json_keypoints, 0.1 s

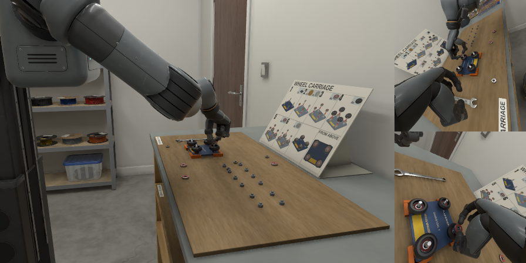R 508 160 953, -1 -5 -100, 77 64 -4, 7, tips 17 29 108, 25 60 109, 6 45 64, -14 43 56. L 390 376 998, 0 0 -100, -70 72 0, 8, tips 18 -29 108, 25 -64 109, 6 -44 75, -13 -40 67. Base. Camera 243 -835 1243, 19 95 -23, 98 -19 0
{"right": {"points": [508.9, 166.0, 1073.1, 497.3, 151.7, 953.8, 518.1, 169.1, 952.7], "thumb": [17.1, 28.7, 107.9], "index": [25.1, 60.1, 109.3], "middle": [5.6, 44.8, 63.8], "ring": [-13.6, 42.9, 56.5]}, "left": {"points": [389.8, 376.5, 1118.4, 380.6, 386.5, 998.3, 400.1, 366.4, 998.5], "thumb": [17.6, -29.1, 107.6], "index": [25.5, -63.7, 108.8], "middle": [5.6, -43.7, 74.6], "ring": [-13.1, -40.2, 66.5]}, "base": [0.0, 0.0, 0.000]}

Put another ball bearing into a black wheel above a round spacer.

{"right": {"points": [508.9, 166.2, 1066.3, 497.6, 152.1, 946.9, 517.9, 169.1, 945.9], "thumb": [16.6, 28.2, 107.9], "middle": [5.6, 45.0, 64.3], "ring": [-13.5, 43.0, 56.5]}, "left": {"points": [389.8, 376.5, 1118.4, 380.7, 386.3, 998.4, 400.0, 366.5, 998.5], "thumb": [17.6, -28.9, 107.4], "index": [25.2, -63.9, 108.9], "middle": [5.6, -43.7, 74.7], "ring": [-13.5, -40.5, 66.4]}}
